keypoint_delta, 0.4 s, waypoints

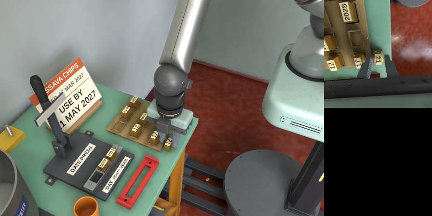R 23 730 574, 0 100 0, 89 0 -45, 29. Camera 767, 0 72 69, 100 0 0

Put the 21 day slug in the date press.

R500507500500500500500500500
